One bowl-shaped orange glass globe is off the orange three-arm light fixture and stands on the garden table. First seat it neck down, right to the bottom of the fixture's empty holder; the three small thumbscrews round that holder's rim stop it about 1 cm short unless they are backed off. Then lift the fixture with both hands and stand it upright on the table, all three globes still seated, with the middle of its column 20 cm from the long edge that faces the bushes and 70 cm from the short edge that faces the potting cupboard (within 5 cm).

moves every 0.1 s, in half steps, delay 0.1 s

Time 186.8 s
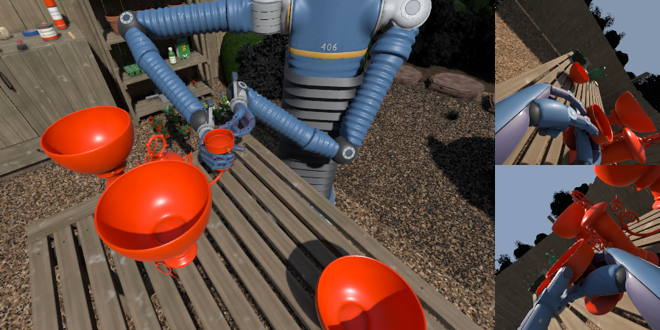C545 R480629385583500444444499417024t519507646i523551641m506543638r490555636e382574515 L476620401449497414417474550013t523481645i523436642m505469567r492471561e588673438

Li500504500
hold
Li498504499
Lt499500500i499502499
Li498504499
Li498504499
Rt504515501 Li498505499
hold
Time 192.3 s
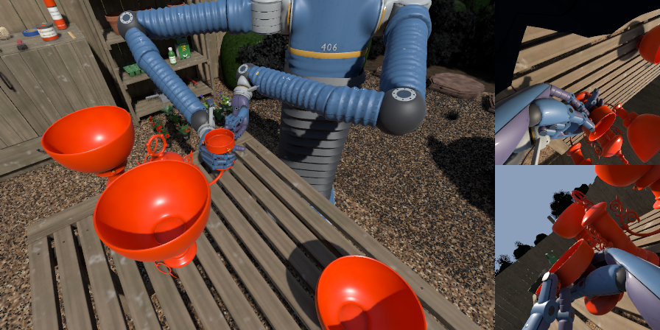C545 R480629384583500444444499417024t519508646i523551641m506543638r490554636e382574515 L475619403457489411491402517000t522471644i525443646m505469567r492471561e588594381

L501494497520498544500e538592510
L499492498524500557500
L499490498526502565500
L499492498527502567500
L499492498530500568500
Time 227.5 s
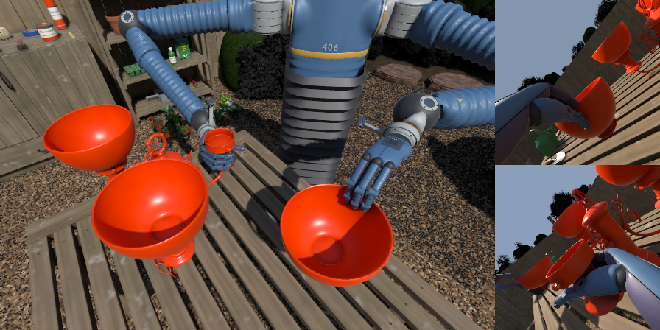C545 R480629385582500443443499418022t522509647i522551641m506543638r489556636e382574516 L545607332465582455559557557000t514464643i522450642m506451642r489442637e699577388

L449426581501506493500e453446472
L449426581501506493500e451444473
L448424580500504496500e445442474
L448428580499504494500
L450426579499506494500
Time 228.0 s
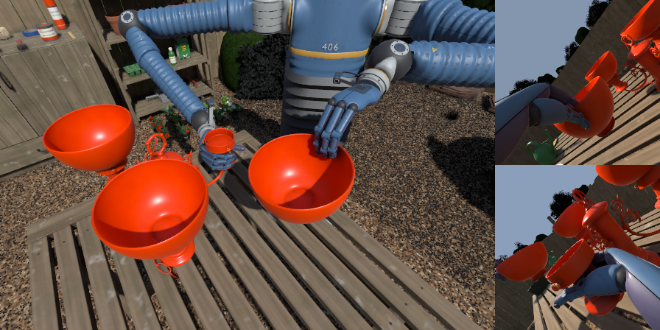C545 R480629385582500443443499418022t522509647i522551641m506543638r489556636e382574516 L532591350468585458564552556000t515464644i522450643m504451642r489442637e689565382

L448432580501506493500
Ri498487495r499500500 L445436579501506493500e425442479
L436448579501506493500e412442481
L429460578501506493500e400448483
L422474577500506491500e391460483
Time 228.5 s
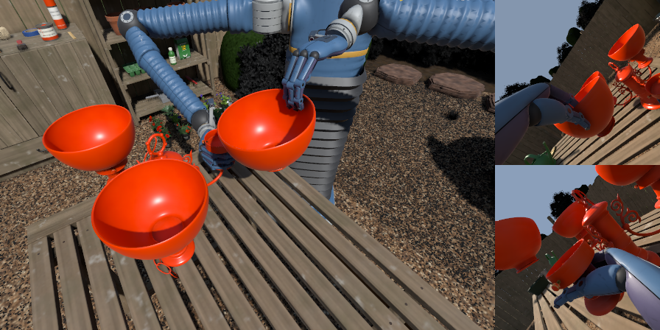C545 R480629385582500443443499418022t522509647i523551641m506543638r489557637e382574516 L515575373473588461571545553000t515463644i522449643m504451642r489442637e665546376

L418484577500508491500e386462487
L414490579500508491500e382464492
L415488576498508492500e378468498
L423496570499506494500e389478502
L434500560500506496500e404484505
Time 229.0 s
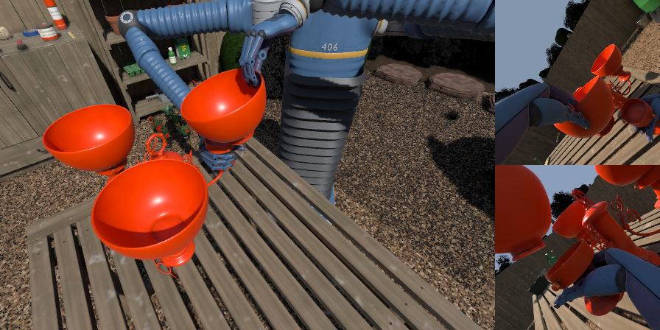C545 R480629385582500443443499418022t522509647i523551641m506543638r489557637e382574515 L493573392480591464579537549000t515463644i522449643m504450642r489442637e635536374

L452506547501504497500
L463512534
L476514523
L486510516
L495502507496500502500
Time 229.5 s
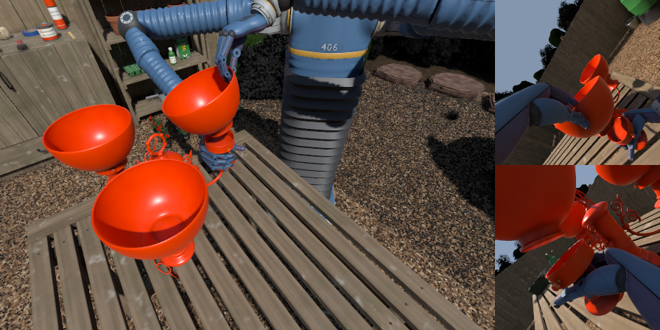C545 R480629385582500443443499418022t522509647i523551641m506543638r489557637e382575516 L482577402482592466581534548000t515463644i522449643m504450642r489442637e622536375

hold
hold
hold
hold
Lt506454486i495526486m501515491
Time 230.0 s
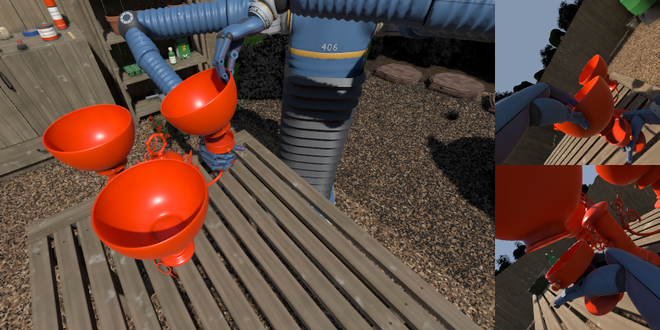C545 R480629385582500443443499418022t522509647i523551641m506543638r489557637e382575516 L481578402482592465581534548000t515463644i523449643m504450642r489442637e621536375

L504496503
hold
hold
hold
L502500504498500501500
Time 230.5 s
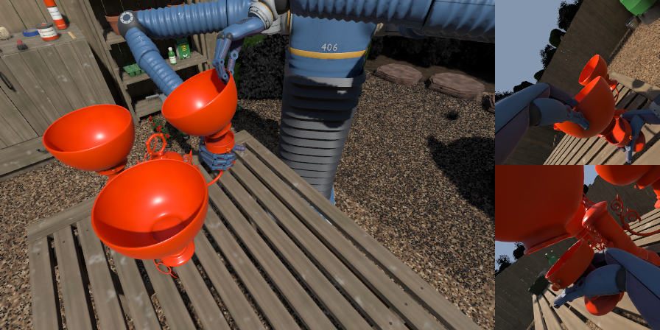C545 R480629385582500443443499418022t522509647i523551641m506543638r489557637e382575515 L481578402482592465581534548000t515464644i523450643m505451642r489442637e621536375

L500506504500500500500
L497514504501500497500
L497518504500500496500
L499516503e487506500
L504512503e489506501
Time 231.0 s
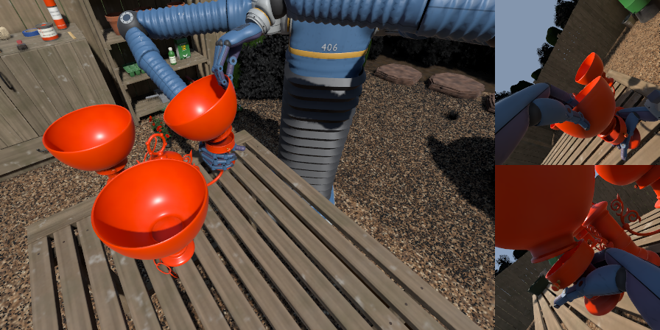C545 R480629385582500443443499418022t522509647i523551641m506543638r489557637e382575515 L480583403485593466582531548000t515464644i523450643m505451642r489442637e619538375

L505510502e491510500
L504510503e493510499
L503508501
L503504501
hold
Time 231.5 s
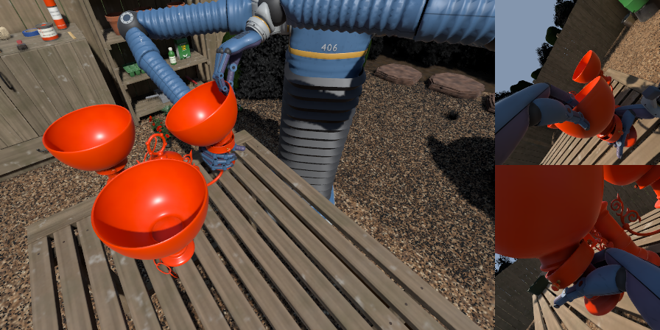C545 R480629385582500443443499418022t522509647i523551641m506543638r489557637e382575516 L480586402485593466582531548000t514464644i523450643m505451642r489442637e619539374

L502496504
hold
hold
L504494503
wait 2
L503494501
L503494501499498503500
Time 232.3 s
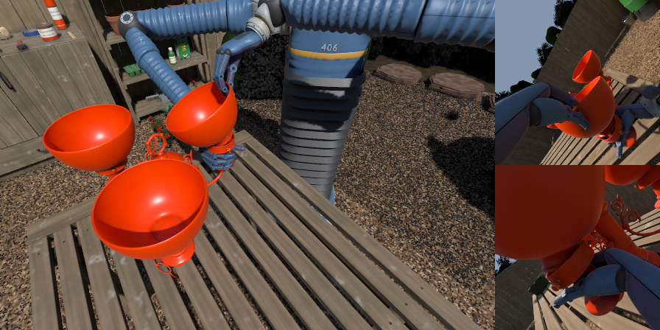C545 R480629385582500443443499418022t522509647i523551641m506543638r489557637e382575516 L480587403485593466582531548000t514464644i523450643m505451642r489442637e619539374

L503494501500498504500
L503496501500500504500
L506498504499502507500
L512502505496502509500
L514504506494502510500
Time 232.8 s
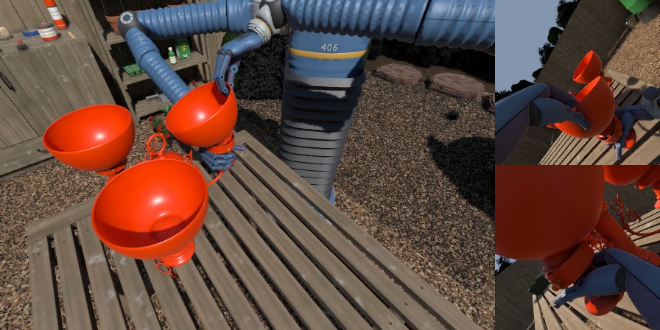C545 R480629385582500443443499418022t522509647i523551641m506543638r489557637e382575516 L481587403481592466581534548000t514464644i523450643m505451642r489442637e621542374

L513504507492502511500
L513506509490502512500
L514508511487504511500
L514510511487504511500
Rt501512500i498488496r500498500 L514508511487504511500
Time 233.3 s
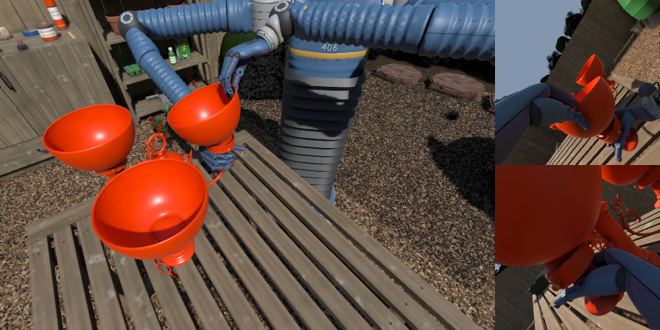C545 R480629385582500443443499418022t522509647i523551641m506543638r489557637e382575516 L483590404473587459579545543000t514464644i523450643m505451642r489442637e624546373

L516508510490504512500
L515506508493502513500e512518496
L514506506495502512500e510520497
L514504506495502512500
hold
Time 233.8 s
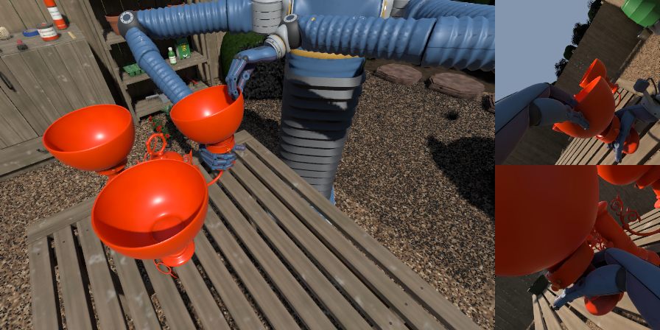C545 R480629385582500443443499418025t521506646i523551642m506543638r490557637e382574515 L486593405464582455575554538000t514464644i523450643m505451642r489442637e628551371

hold
Lt507452487i495524487r500505498
hold
hold
hold
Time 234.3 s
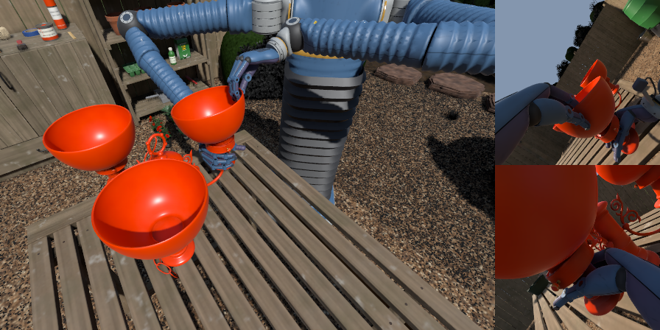C545 R480629385582500443443499418025t522506646i523551642m506543638r490557637e382574515 L486593406464582455575554538000t514464645i523450643m505450642r489442638e628552371

hold
L506498504498500505500
L510500506498500510500
Rt503515501 L512502505497502513500
L512500505499502512500
L511498504501500511500
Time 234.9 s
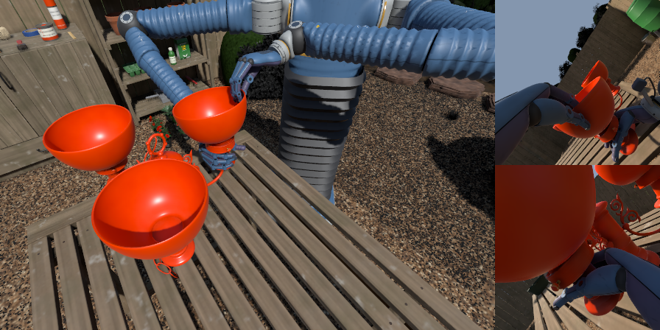C545 R480629385582500443443499418025t522506646i523551642m506543638r490557637e382574515 L488595406460580455572558538000t515464645i523449643m505450642r489442638e631556371

L509496500503500510500
L509496500502500508500
L508496498504500507500
L508496498504502509500
L509496496504500509500
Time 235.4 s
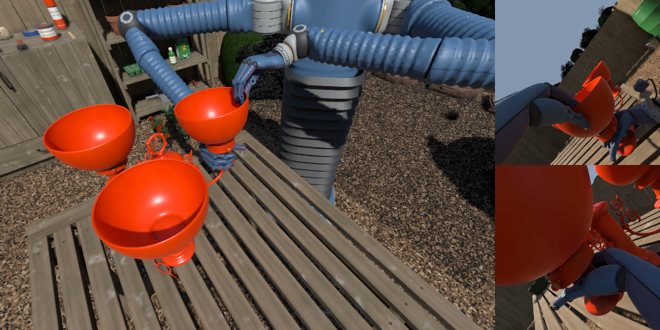C545 R480629385582500443443499418025t522506646i523551642m506543638r490557637e382574515 L489595405455580459569560541000t514464645i523450643m505450642r489441638e634561370

L509498496504500509500
L508498494506500508500
hold
Rt502516501r499497499
hold
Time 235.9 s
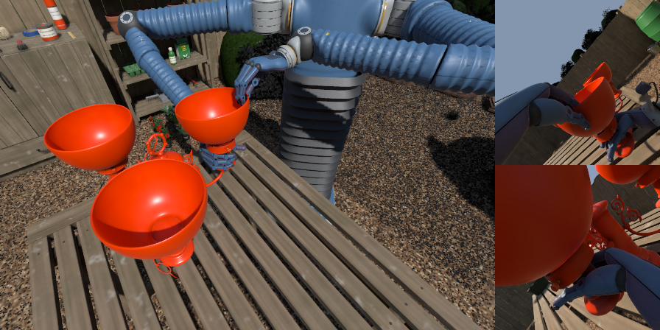C545 R481629384582500443443499418025t522506646i523551642m506543638r489557637e382574515 L489595405453579462567560543000t514463645i523450643m505450642r489440638e637564370

hold
L504494503t509453485
L504492504e492494502
L504490507e496492500
Le494498501
L505490506501500502500
hold
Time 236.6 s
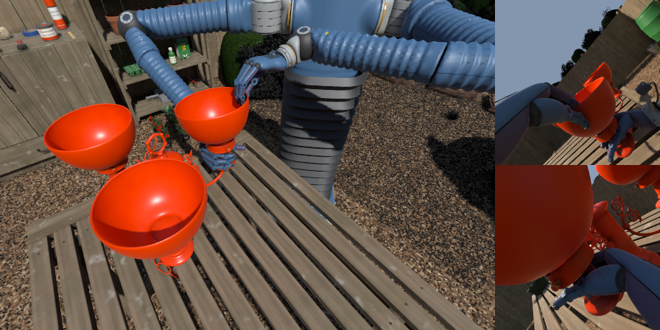C545 R480629385582500443443499418025t522506646i523551642m506543638r489557637e382575515 L489595405453579462567560543000t514463644i523450643m505450642r489440638e637562370

L505490506502500504500
L507490505503500505500
L508492503505500506500
L509492500507500505500
L510494497507498505500
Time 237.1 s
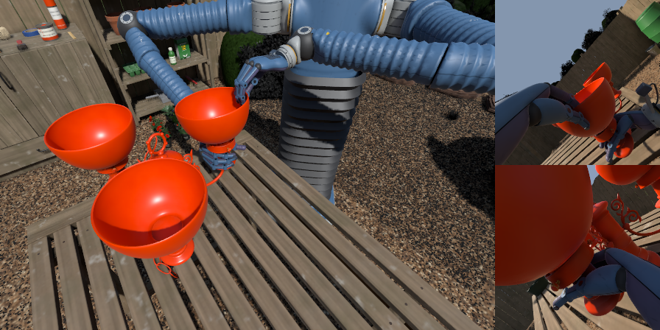C545 R481629385582500443443499418025t522506646i523551642m506543638r489557637e382575515 L489595405452580464567560544000t514463644i523450643m505450642r489440638e638564370

L511494495508498507500
L511496495508500507500
L512496492508500507500
L512498492507498505500
L510498493507498505500
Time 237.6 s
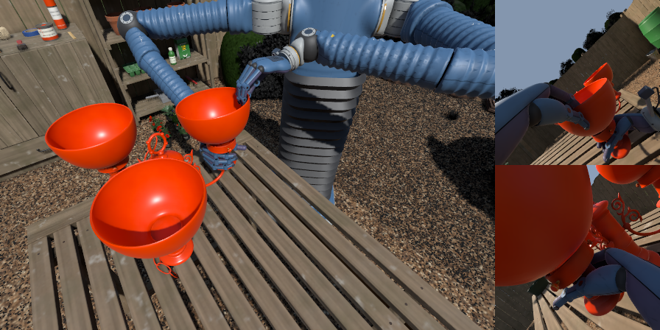C545 R481629385582500443443499418025t522506646i523551642m506543638r489557637e382575515 L491595404448580470565560547000t514463644i523450643m505450642r489439638e642568370

L508498494
hold
hold
hold
Rt501517502i497487495 L500492500501498497500
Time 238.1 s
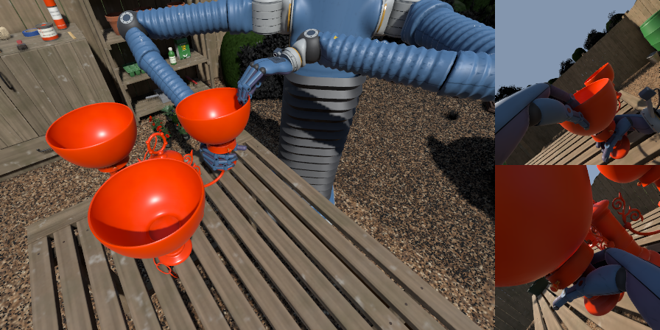C545 R481629384582501443443499418025t522506646i523551642m506543638r489557637e382575514 L491595403448580471564559548000t514463644i523450643m505449642r489439638e643568370

L492484502501498493500
L488480504502498490500
Ri498487495r500496499 L488480504504496489500
L489480501504496489500t510454487
L487476497505496488500
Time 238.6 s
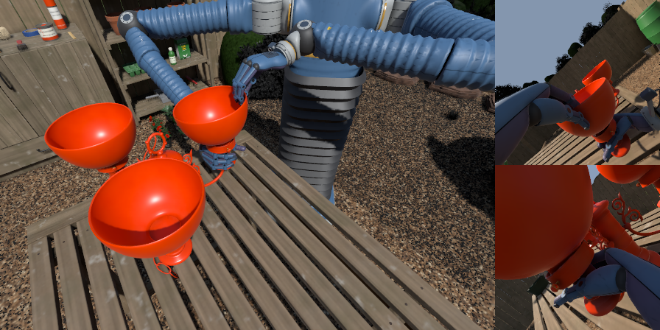C545 R480629385582500443443499418021t522510647i523550641m506543638r489556637e382574515 L488593403456585472569552551000t514463644i523450643m505450642r489441638e637560370

L487476497506498486500
L486476498506498486500e465454506
L489478496506498490500e474460506
L492480497508496494500e478478504
L496482496509496496500
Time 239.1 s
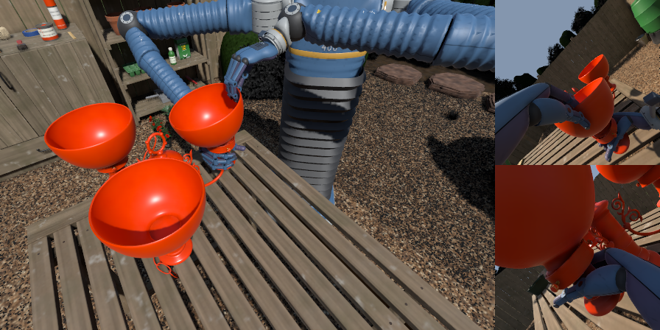C545 R480629385582500443443499418021t523509647i523550641m506543638r489556637e382574515 L485589402467592478573540556000t515463644i523450643m505450642r489442638e631550371

L496482497507498496500
L500486500504500498500
L501490502500500500500
hold
hold
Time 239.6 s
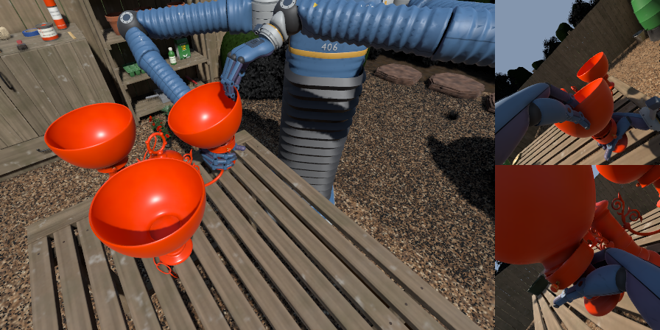C545 R480629385582500443443499418022t523509647i523550641m506543638r489556637e382574515 L484588402470593481574535558000t515463644i523449643m505450642r489442638e630549372

L504496504496500502500
L504498507
L501498506
L502498504500500504500
Rt500513500i498489496 L506498499504498507500
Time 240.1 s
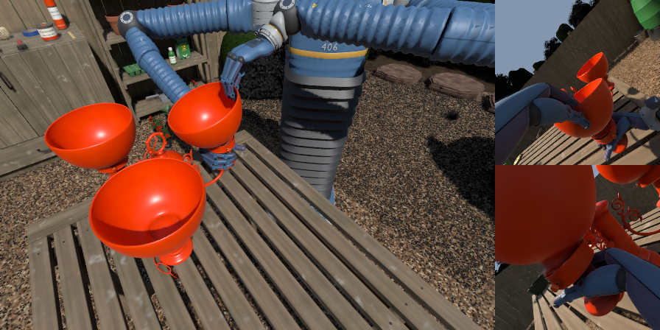C545 R480629385582500443443499418022t523509647i523550641m506543638r489556637e382574515 L483588402469593480573537557000t516463644i523449643m505451642r489443637e630550372

L512498496504498509500t507454486i494526485m500514492
L513498494505498511500
L513498494505496511500
L513498498504498512500
L514500502502498513500
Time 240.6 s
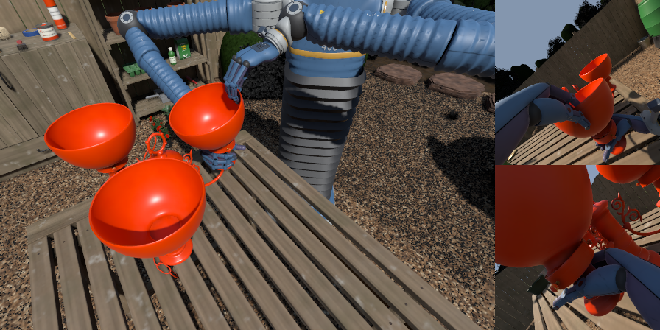C545 R480629385582501443443499418025t522506646i524550641m506543638r490556637e382574516 L485589401462591484569539561000t516463643i525450643m505451642r489442637e635556371

L514502502500498513500
L514500502499498512500e517520498
L511498504e506512499
Le502504499
hold
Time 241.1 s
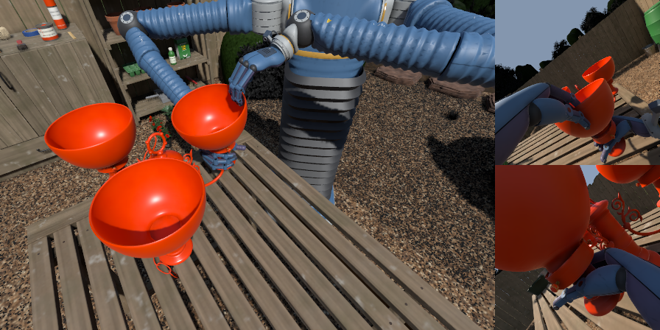C545 R480629385582501443443499418024t522506646i524550641m506543638r490556637e382575516 L487591401457589484566543562000t516463643i525450643m505451642r489442637e638561370

L503492501499500503500
hold
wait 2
L504492500
hold
L505494497
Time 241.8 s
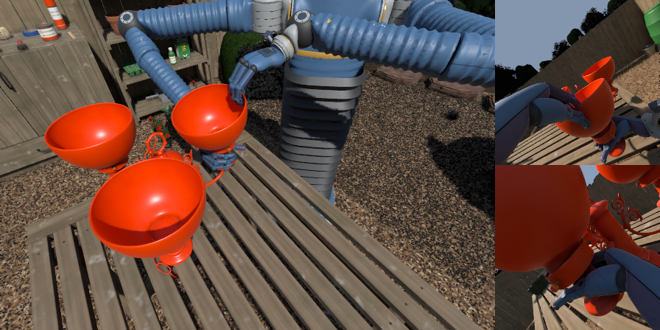C545 R480629385582501443443499418024t522506646i524550641m506543638r490556637e382574515 L487591401456589484566543562000t516463643i525450643m505451642r489442638e638561370

L505494497497498504500
L507498501496498506500
L509502504495500507500
L513508509491500509500
L515512513487500511500
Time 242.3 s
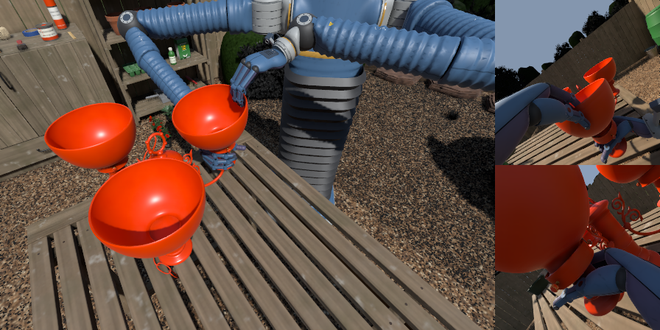C545 R480629385582501443443499418024t522506646i524550641m506543638r490556637e382574515 L488592401453586481564548560000t516463643i525450643m505451642r489442638e640564370

L514514515487500511500i492526485r500506498
L513516518487500511500
L513520521487500511500
Rt503517501 L512520519487500511500e498530501
Rt505518501i498492497 L509516513t507455487i493529484r500507497e498520501
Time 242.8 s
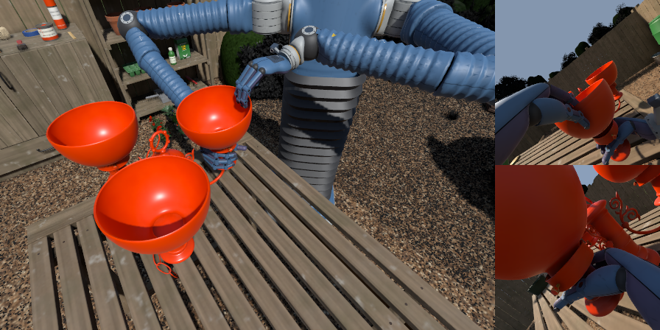C545 R481630386582500443443499418026t519504646i523548640m506543638r490556637e382575515 L490595403446580473559558555000t516462643i524448643m505450642r489441638e642570370

Rt497517501i497488495r500498500 Le494516501
hold
hold
hold
hold
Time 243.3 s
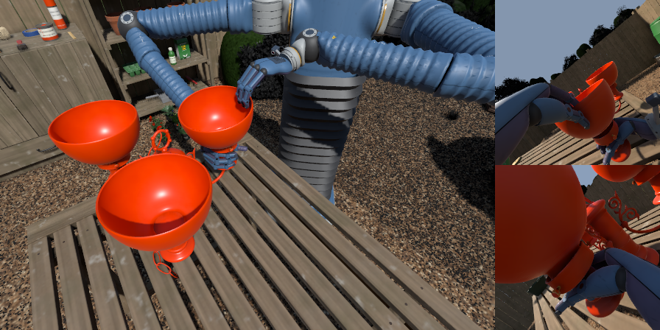C545 R481630386582500442442500418027t515503645i522547640m506543638r490556637e382575515 L491595404446580473559559555000t515462643i524448643m505450642r488441638e642570370

L497500499500500500500
L495494494505500497500
L493488490509500496500
L493486490509500496500
Rt498518501r500497499 L492482488510500493500
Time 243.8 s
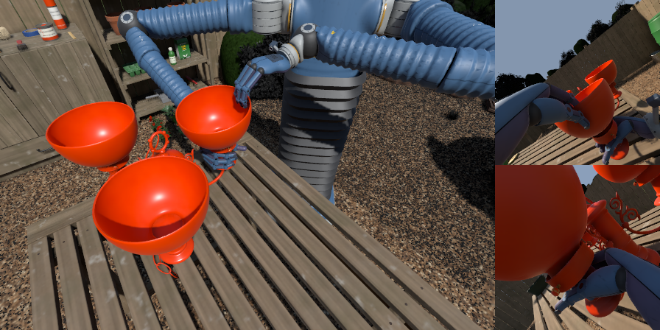C545 R480629385582500443443500418026t517504645i523548641m506543638r490555637e382574515 L489593402450584478562552559000t515462643i524449643m505450642r488441638e641566370

L493480490510500493500
Rt496515501 L494480492508500494500
L496482496504500496500
hold
hold
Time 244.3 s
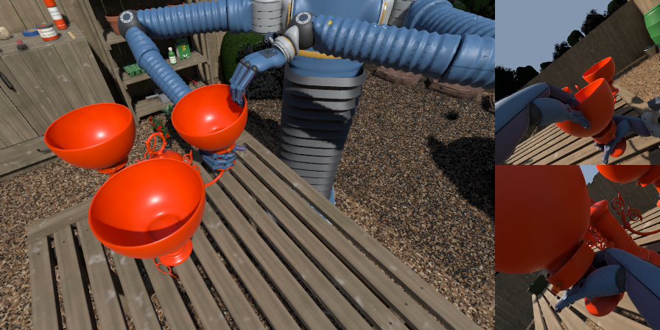C545 R480629385582501443443500418025t517505646i523549641m506543638r490555637e382574516 L487591400456588484566544561000t515463643i524450643m505450642r488441638e639561370

hold
Rt495515501 Lt506455487r501508497
hold
L502492499
L501492497
L500492496498500501500
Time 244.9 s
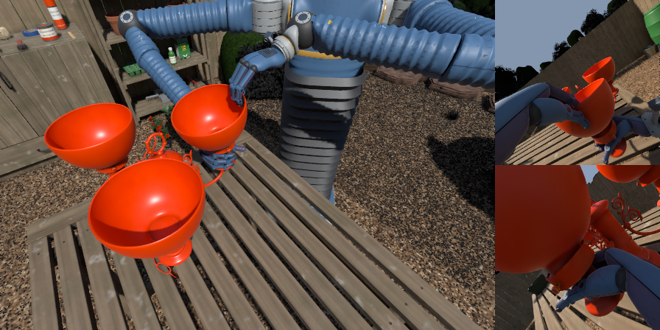C545 R480629385582501443443501418024t516506646i523549641m506543638r490555637e382574516 L487591400456588484566544561000t515463643i524450643m505450642r489442638e639561370

L500494496
hold
hold
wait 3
L500496500498500501500
L497496504496500500500
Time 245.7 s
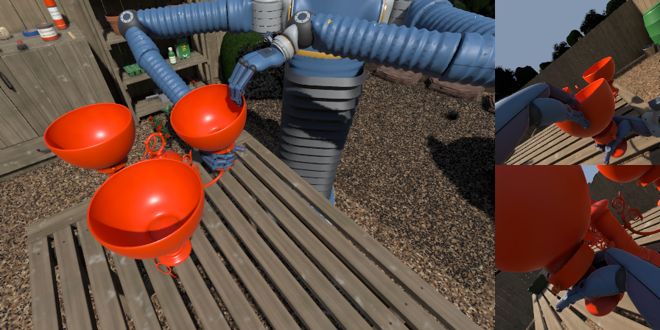C545 R480629384582501443443501418024t515507646i523550641m506543638r490555637e382574516 L487590400456588484566544561000t515463643i524450643m505450642r489442638e639560370

L496496506493500499500
L496498509493500499500
L496498509493500499500
L496498509495500498500
Rt496513500i497486494r500498500 Le485492501
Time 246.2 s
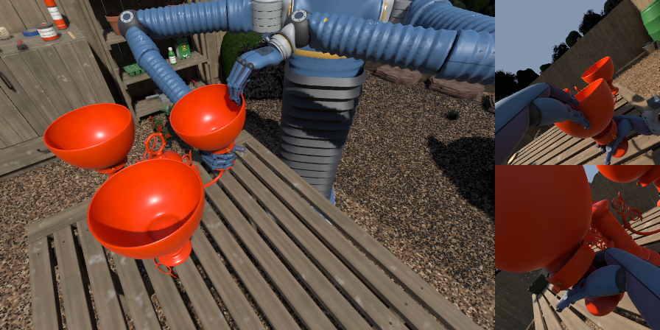C545 R480629384583501444444501417024t515507646i523550641m506543638r490555637e382574516 L485590401459589480568545558000t515463643i524450643m505451642r489442638e635558371

hold
hold
hold
Li493529483r501508497
hold
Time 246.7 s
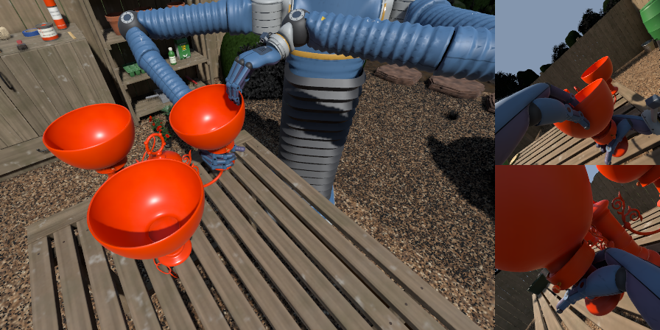C545 R480629384583501444444501417026t514506645i523550641m506543638r490556637e382575517 L485591401459589479568545558000t515463643i524450643m505451642r489443638e635557371

hold
L501498506498492505500
L500498509499484507500
L501498511501482506500
L502494508501482506500
